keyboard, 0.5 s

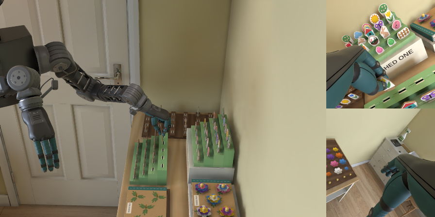R -318 688 860, 0 100 0, 48 0 -88, 96, tips 15 -12 123, 21 106 124, 4 106 125, -13 107 122. L 9 977 1379, 12 99 1, -99 12 2, 0, tips 15 -39 124, 25 -51 126, 6 -53 125, -11 -43 56. Base. Camera 1151, 1 53 85, 100 -1 0

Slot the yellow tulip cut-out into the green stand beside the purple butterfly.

L> a33 f19 s100 q1
